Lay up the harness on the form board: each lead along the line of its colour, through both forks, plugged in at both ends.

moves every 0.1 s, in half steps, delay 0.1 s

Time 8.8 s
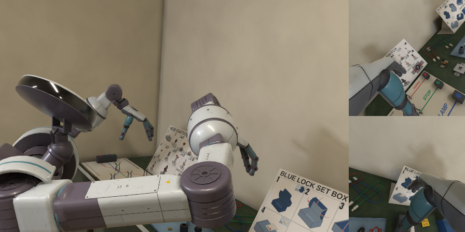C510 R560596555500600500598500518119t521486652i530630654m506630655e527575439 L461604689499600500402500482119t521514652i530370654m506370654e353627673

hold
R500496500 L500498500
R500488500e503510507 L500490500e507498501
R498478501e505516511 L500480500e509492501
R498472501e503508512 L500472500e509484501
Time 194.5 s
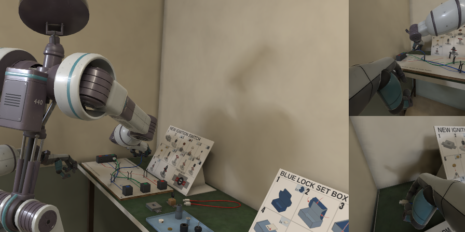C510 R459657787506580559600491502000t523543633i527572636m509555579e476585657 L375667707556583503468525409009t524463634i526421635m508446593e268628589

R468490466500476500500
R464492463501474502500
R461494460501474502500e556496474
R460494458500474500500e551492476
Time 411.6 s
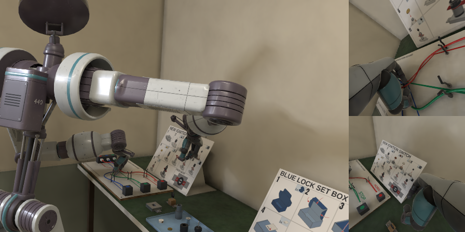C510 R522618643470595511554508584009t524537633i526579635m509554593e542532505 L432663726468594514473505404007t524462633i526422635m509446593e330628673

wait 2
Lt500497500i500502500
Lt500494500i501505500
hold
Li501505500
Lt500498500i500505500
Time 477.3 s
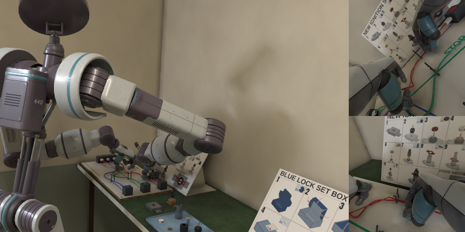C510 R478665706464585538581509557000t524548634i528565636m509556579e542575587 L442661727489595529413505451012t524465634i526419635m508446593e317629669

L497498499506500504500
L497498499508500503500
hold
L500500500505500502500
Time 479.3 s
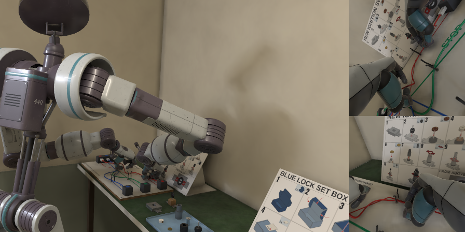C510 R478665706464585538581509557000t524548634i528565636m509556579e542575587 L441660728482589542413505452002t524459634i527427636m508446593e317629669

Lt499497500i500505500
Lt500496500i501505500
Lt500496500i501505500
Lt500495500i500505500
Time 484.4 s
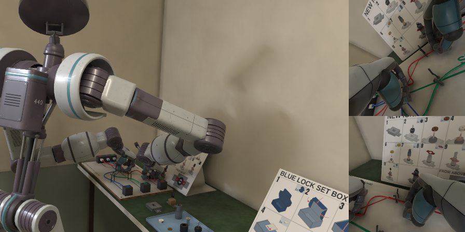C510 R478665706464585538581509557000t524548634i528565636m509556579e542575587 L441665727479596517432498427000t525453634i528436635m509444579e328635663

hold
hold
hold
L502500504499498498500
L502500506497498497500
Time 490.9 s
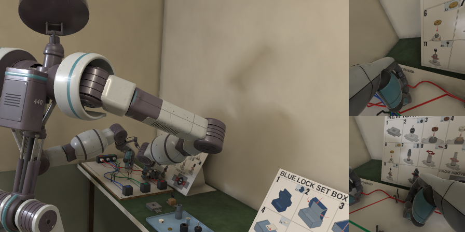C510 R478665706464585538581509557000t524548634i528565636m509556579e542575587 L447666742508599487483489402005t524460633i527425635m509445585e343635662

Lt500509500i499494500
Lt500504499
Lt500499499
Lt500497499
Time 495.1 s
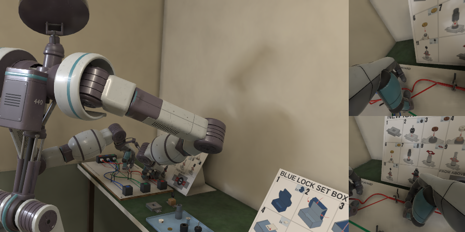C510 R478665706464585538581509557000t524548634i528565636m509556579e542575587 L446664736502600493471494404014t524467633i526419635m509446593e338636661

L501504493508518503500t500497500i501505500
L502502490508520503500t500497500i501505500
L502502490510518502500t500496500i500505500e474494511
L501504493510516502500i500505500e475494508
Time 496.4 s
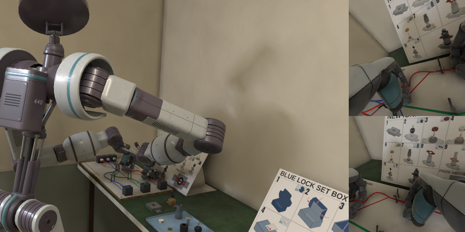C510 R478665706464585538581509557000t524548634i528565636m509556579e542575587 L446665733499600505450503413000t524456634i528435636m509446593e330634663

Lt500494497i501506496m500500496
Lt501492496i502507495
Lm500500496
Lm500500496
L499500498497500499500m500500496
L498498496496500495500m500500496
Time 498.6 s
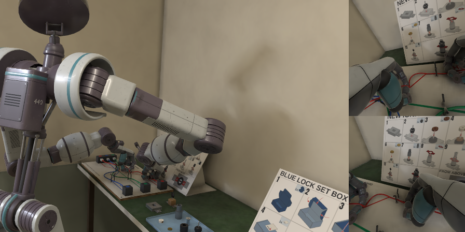C510 R478665706464585538581509557000t524548634i528565636m509556579e542575587 L447665729518598492448502414000t525456633i529435635m509444579e323636659

L501502497495500493500
L500502496495500493500
R500500500 L499500498496500495500
L499500498498500494500
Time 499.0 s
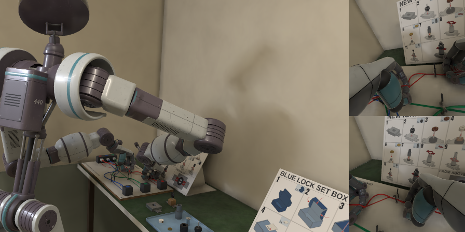C510 R478665707464585538581509557000t524548634i528565636m509556579e542575587 L447665728522597488449501414000t525456633i529435635m509444579e322637658

L501502497497500493500
L500502496495502493500
L499502498495502493500
L499502498495500493500
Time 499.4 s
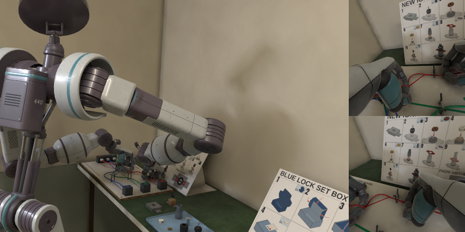C510 R478665706464585538581509557000t524548634i528565636m509556579e542575587 L447665727527595484448501415000t525456633i529435635m509444579e321637657

L501504497495500493500
L501502497495500493500
L499502498495500493500
L501502497497500493500
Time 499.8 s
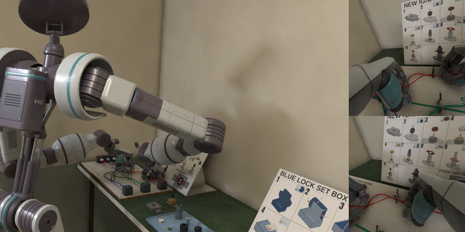C510 R478665706464585538581509557000t524548634i528565636m509556579e542575587 L448665726532593481448500415000t525456633i529435635m509444579e320637655

L502502499497500493500
L501502497495500493500
L501502497496500495500
L502504499496500495500
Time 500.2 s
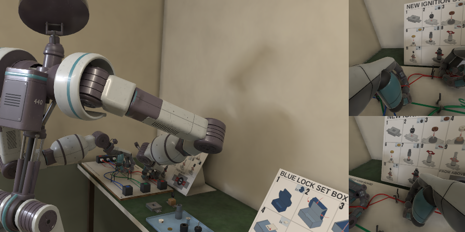C510 R478665706464585538581509557000t524548634i528565636m509556579e542575587 L448666726536591478448500415000t525456633i529435635m509444579e319638654

hold
hold
hold
L503500501498496501500
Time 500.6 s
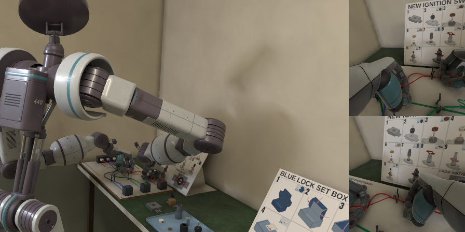C510 R478665706464585538581509557000t524548634i528565636m509556579e542575587 L448666726537590477448500415000t525456633i529435635m509444579e319638654

L503500503496494502500
L504502505496492502500
L502502506496492502500
L504500505496492502500
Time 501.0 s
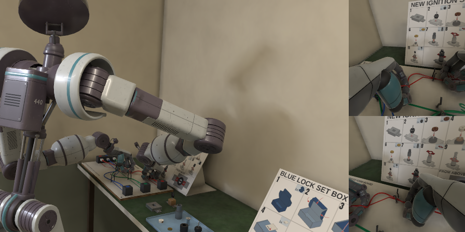C510 R478665706464585538581509557000t524548634i528565636m509556579e542575587 L449666727538589476453496412000t525456633i529435635m509444579e321638654

L504498505496492502500
L504500505494492502500
L502502506494492502500
L503500507496492502500
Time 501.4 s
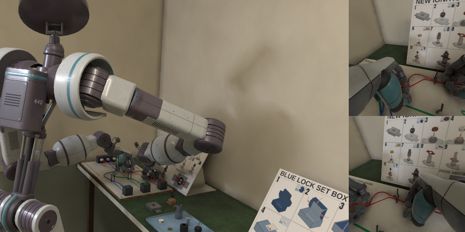C510 R478665706464585538581509557000t524548634i528565636m509556579e542575587 L449666728538589475458493410000t525456633i529435635m509444579e324639653

L502500506496492502500
L504500505496494502500
L504500505496492502500
L502500506494492502500
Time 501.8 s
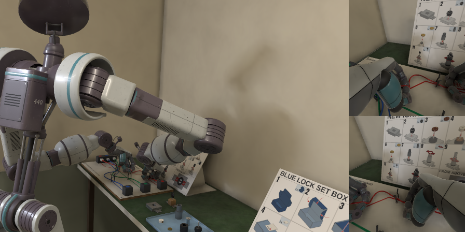C510 R478665706464586538581509557000t524548634i528565636m509556579e542575587 L450666729539588475464489407000t525456633i529435635m509444579e326640653

L502500506494492502500
L503500507496492502500
L502500506496492502500
L504500505496492502500
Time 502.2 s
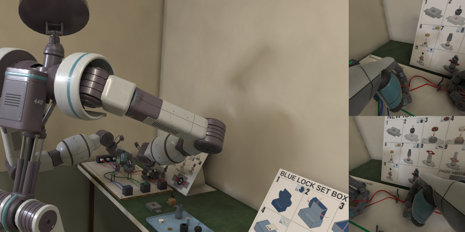C510 R478665706464585538581509557000t524548634i528565636m509556579e542575587 L450666731540588474470486406000t525456633i529435635m509444579e329640653

L504500505496492502500
L502500506496492500500
L502500506496494500500
L502500504496492502500
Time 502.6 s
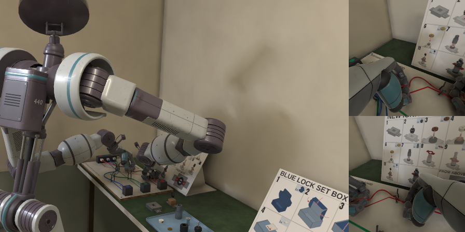C510 R478665706464585538581509557000t524548634i528565636m509556579e542575587 L451666732541587473475482405000t525456633i529435635m509444579e332640652

L502500506496492502500
L502500506494492501500
L502500506494492501500
L502502504496492502500
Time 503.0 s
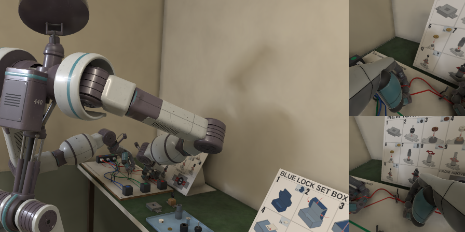C510 R478665706464585538581509557000t524548634i528565636m509556579e542575587 L451665733543586472480479404000t524456633i529435635m509444579e334640652

L502502504496492502500
L502500504496492502500
L502500504496492500500
L502500504496492500500e506500504
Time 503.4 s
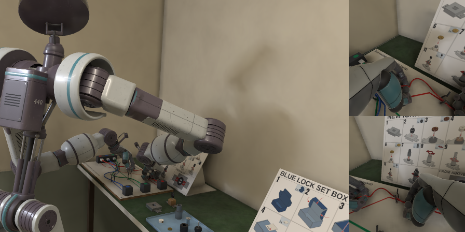C510 R478665706464585538581509557000t524548634i528565636m509556579e542575587 L452665734544585472486476404000t524456633i529435635m509444579e336641652

L502500504496492502500
L502500506496492502500
L502500506496494500500
L502500506496494500500e501496508
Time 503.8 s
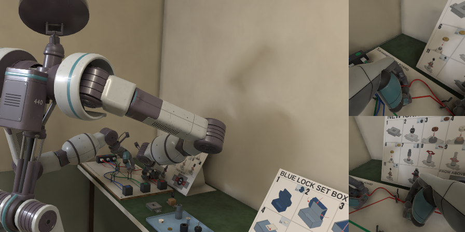C510 R478665706464585538581509557000t524548634i528565636m509556579e542575587 L452665735546584472492472404000t524456633i529435635m509444579e338641652

L502500504496492500500e497494512
hold
L501500502
hold
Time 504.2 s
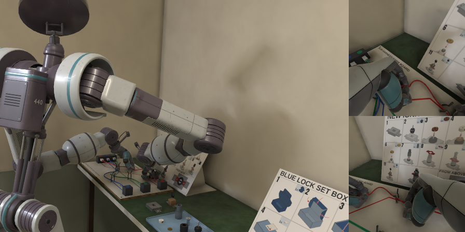C510 R478665706464585538581509557000t524548634i528565636m509556579e542575587 L452665735547584472495471404000t524456633i529435635m509444579e337640654

hold
L503500501498496501500
L502500504496494500500
L502500504496494500500e499496509
L502500504496494500500e494492516
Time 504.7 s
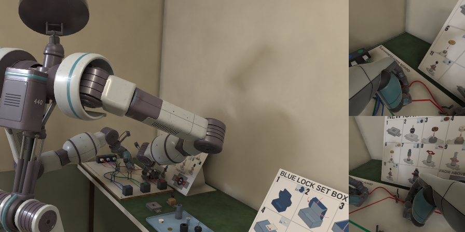C510 R478665706464585538581509557000t524548634i528565636m509556579e542575587 L452665736548583472499469405000t524456633i529435635m509444579e338640654

L502500506496492500500e493490518
L502500504496492500500e494492516
L502500504496492500500
L502500506496492500500
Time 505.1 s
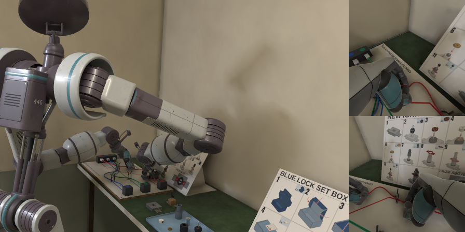C510 R478665706464586538581509557000t524548634i528565636m509556579e542575587 L452665737550582472505465406000t524456633i529435635m509444579e337638657

L502500506496492500500
L502498506496492500500
L502498506496492500500
L502500506496492500500
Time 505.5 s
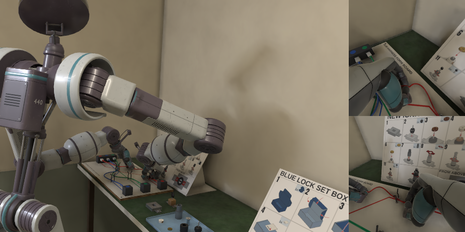C510 R478665706464585538581509557000t524548634i528565636m509556579e542575587 L452665738553580473510462408000t524456633i529435635m509444579e339639656

L502500504496494500500
L502500504496494500500
L502498506496492500500e502494510
L502498506496492500500e495490518
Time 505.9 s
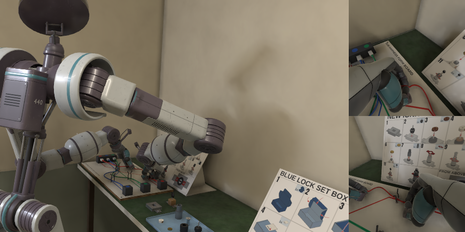C510 R478665706464585538581509557000t524548634i528565636m509556579e542575587 L452664739555579473515459410000t524456633i529435635m509444579e340639657

L501498506496492500500e493490518
L502502504494492501500e494492516
L502502506496492500500
L502500506496492500500
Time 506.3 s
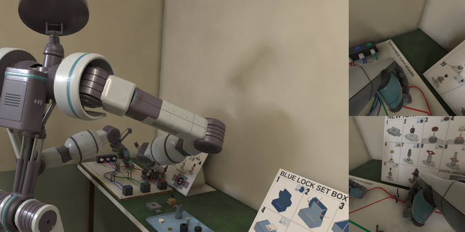C510 R478665706464585538581509557000t524548634i528565636m509556579e542575587 L452664740557578474520456412000t524456633i529435635m509444579e338637659

L502498506495492498500
L502498506495492498500
L502500506496494500500
L502500506496494500500
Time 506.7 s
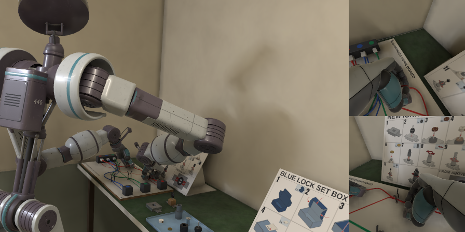C510 R478665706464585538581509557000t524548634i528565636m509556579e542575587 L452664741559576474524453415000t524456633i529435635m509444579e340637659

L502498506496492500500
L502498506496492500500
L502498506496492500500e499496509
L501498508496492500500e494492516
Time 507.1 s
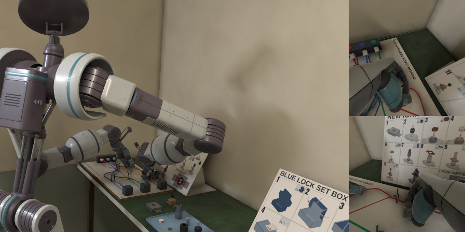C510 R478665706464585538581509557000t524548634i528565636m509556579e542575587 L452664742562575475529450419000t524456633i529435635m509444579e341637659

L501500508497492499500e492492517
L502500506497492497500e493492514
L502500506495492498500
L501498508496492500500
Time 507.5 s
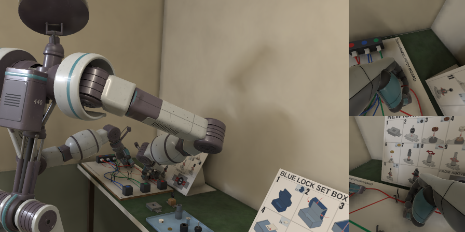C510 R478665706464585538581508557000t524548634i528565636m509556579e542575587 L451663743564573477532447422000t524456633i529435635m509444579e339636661

L502500506496492500500
L502500506495492498500
L501498508495494498500
L501498508497494499500
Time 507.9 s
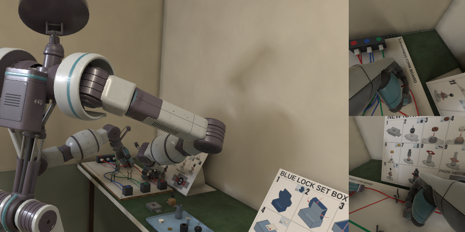C510 R478665707464585538581508557000t524548634i528565636m509556579e542575587 L451663744567571478536444426000t524456633i529435635m509444579e340636660

L501498508497492499500
L503500507497492499500
L503500507497496499500
hold
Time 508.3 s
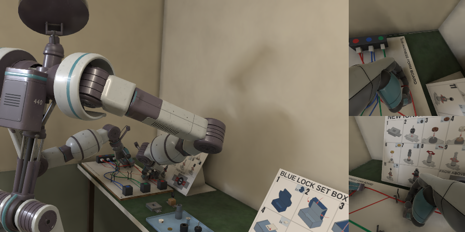C510 R477665707464585538581508557000t524548634i528565636m509556579e542575587 L451663745568570480538442428000t524456633i529435635m509444579e341637659

hold
L502498506502502504500
L503498503504506505500
L503500501505506502500
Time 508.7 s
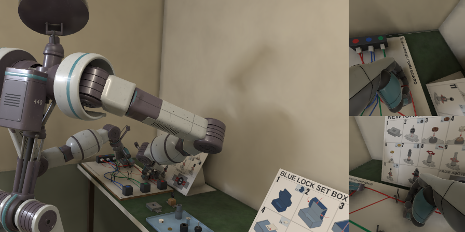C510 R478665707464586538581508557000t524548634i528565636m509556579e542575587 L451663744567571480538444427000t524456633i529435635m509444579e341637660

L503502501505506502500
L503500501506508504500
L502500499506508504500
L504500498505506502500
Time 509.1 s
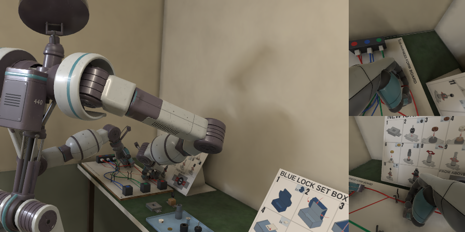C510 R478665706464586538581509557000t524548634i528565636m509556579e542575587 L451664744564574480535448422000t524456633i529435635m509444579e339636660

L503502497505506502500
L501500497505508502500
L501500497505508502500
L502500499505506502500
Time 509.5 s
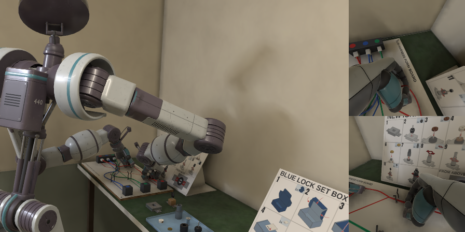C510 R478665706464586538581509557000t524548634i528565636m509556579e542575587 L451664743562575479531452418000t524456633i529435635m509444579e338636661

L501502497507506501500
L503502497507508501500
L503502497505508502500
L501500497505506502500
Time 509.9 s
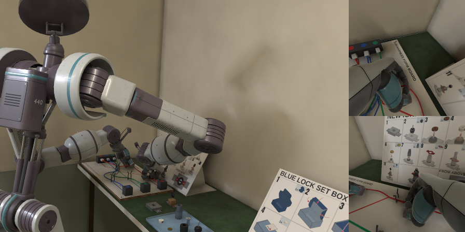C510 R478665706464585538581509557000t524548634i528565636m509556579e542575587 L451664742561577480528456415000t524456633i529435635m509444579e336636661

L501500497505506502500
L502502495507506501500
L501500497507506501500
L500502496505506502500
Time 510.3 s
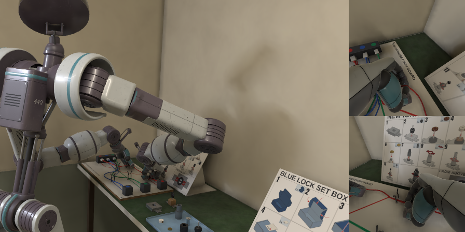C510 R478665706464585538581509557000t524548634i528565636m509556579e542575587 L451664742559579481524460412000t524456633i529435635m509444579e335636661

L501500497505506502500e488496507
L501502497507508501500
L501500497506508499500
L502500495506506499500
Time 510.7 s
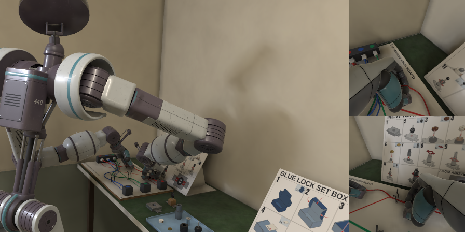C510 R478665706464586538581509557000t524548634i528565636m509556579e542575587 L452665741557580481519465408000t524456633i529435635m509444579e332636662

L501500497506506499500
L501502497507506501500
L501502497505506502500
L500502496504506500500
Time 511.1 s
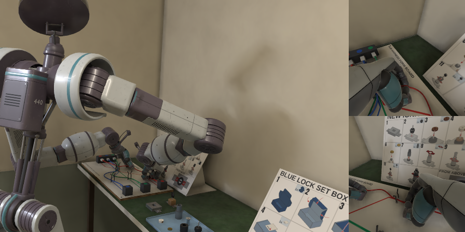C510 R478665706464585538581509557000t524548634i528565636m509556579e542575587 L452665740555581483516469406000t524456633i529435635m509444579e331636661

L501500497506506499500
L500502496506508499500
L500502496506508499500
L501502497506506499500
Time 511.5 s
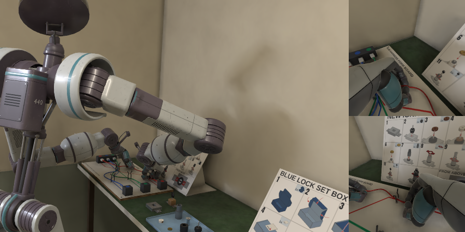C510 R478665706464585538581509557000t524548634i528565636m509556579e542575587 L452665739555582484510474404000t524456633i529435635m509444579e328636661

L501502497506506499500
L501500497506506499500
L501500497506504499500
hold
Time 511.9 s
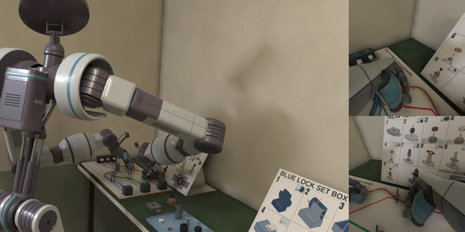C510 R478665706464585538581509557000t524548634i528565636m509556579e542575587 L452665739554583485507478403000t524456633i529435635m509444579e327636661

hold
hold
L500502500501502502500t501495498i500504497m500500501
L499500498503502501500t500503500i498494500m500501506
L499500498507502501500t500512500i497482500m500502510
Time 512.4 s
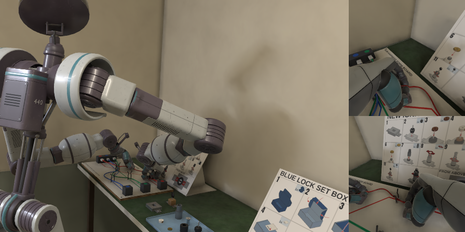C510 R478665706464585538581509557000t524548634i528565636m509556579e542575587 L452665739554583485506479402000t524456633i529435635m509444579e326636661

L499500498510502502500t500515502i497479501m500500508
L501498497510502502500t500512502i498484500m500499508
L501498497510502502500t500506500i499493500m500500505
L500500500510504502500t500502499
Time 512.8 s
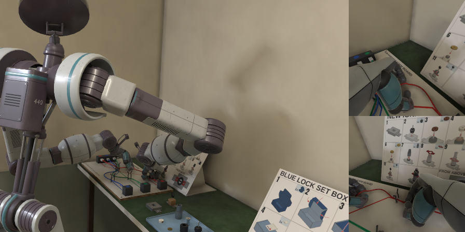C510 R478665706464585538581509557000t524548634i528565636m509556579e542575587 L452665739552585491505487401021t524470634i525413635m509445592e325636660

L500500500509504501500
L500498500507502501500
L499500498504500500500
hold
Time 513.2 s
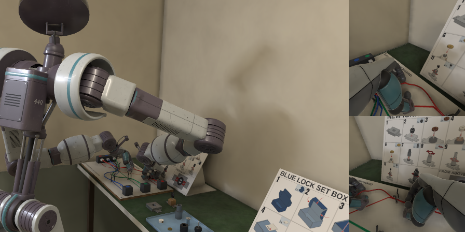C510 R478665706464585538581509557000t524548634i528565636m509556579e542575587 L452665739551586495503492400021t524471633i525413635m509446592e324636659

hold
hold
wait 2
L501492502502500504500
L502482504503502507500
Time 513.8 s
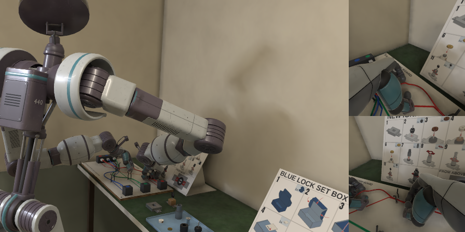C510 R478665706464585538581509557000t524548634i528565636m509556579e542575587 L451665739551586495503493400021t524471633i525413635m509446592e324636659

L502478504504502509500
L500482504505502511500
L499482503503502512500e507488521
L501482502503502512500e508486523
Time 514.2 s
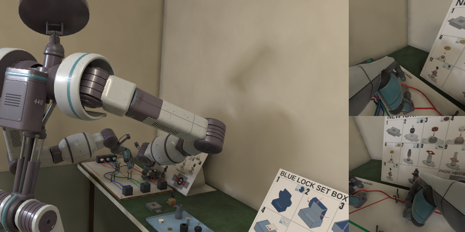C510 R478665706464585538581509557000t524548634i528565636m509556579e542575587 L451661740545589497502496400021t524471633i525413635m509446592e326634663

L501480502503502512500
L498482501504504514500
L498478501504506515500
L499476503504506515500
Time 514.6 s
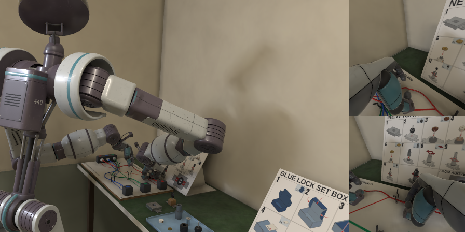C510 R478665706464585538581509557000t524548634i528565636m509556579e542575587 L450656740535594499499499400021t524471633i525413635m509446592e328632668

L497476503502508514500
L494474502503510516500
L494472502503510516500
L494472502503510516500
